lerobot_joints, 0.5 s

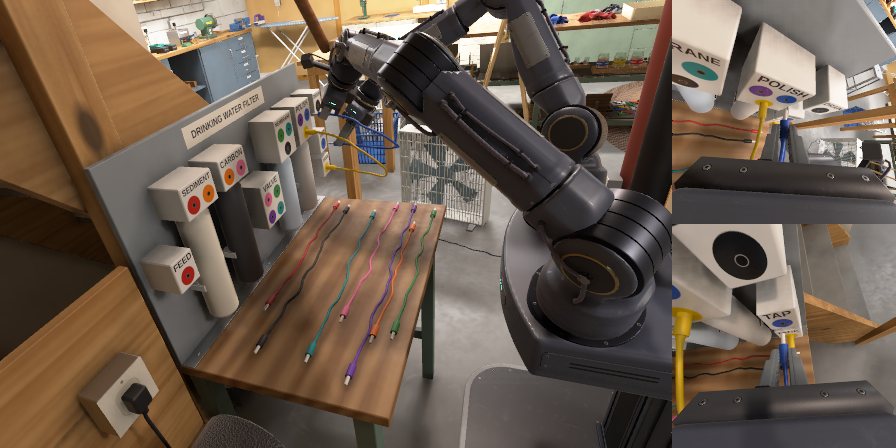R joints 18 28 7 88 -10 27 -8, 620 -320 210, 58 13 -80, -1 -98 -17, 12. L joints -30 62 32 50 -60 49 73, 621 -238 318, 57 -41 -71, -1 -87 49, 12. Torso joints 465. Base. Camera 214 716 613, 35 -78 -52, -94 -33 -12
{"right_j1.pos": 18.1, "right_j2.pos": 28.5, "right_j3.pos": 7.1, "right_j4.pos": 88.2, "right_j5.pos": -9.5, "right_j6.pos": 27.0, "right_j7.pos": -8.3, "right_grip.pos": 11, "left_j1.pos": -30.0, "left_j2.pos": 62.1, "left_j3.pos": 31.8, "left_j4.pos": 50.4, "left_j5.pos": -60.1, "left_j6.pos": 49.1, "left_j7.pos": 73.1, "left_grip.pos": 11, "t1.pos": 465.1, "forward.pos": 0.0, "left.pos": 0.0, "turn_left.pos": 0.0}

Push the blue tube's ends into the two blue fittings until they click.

{"right_j1.pos": 18.1, "right_j2.pos": 31.1, "right_j3.pos": 7.6, "right_j4.pos": 83.9, "right_j5.pos": -9.4, "right_j6.pos": 29.0, "right_j7.pos": -9.2, "right_grip.pos": 0, "left_j1.pos": -29.9, "left_j2.pos": 64.8, "left_j3.pos": 32.5, "left_j4.pos": 44.9, "left_j5.pos": -58.9, "left_j6.pos": 50.3, "left_j7.pos": 69.0, "left_grip.pos": 0, "t1.pos": 465.1, "forward.pos": 0.0, "left.pos": 0.0, "turn_left.pos": 0.0}
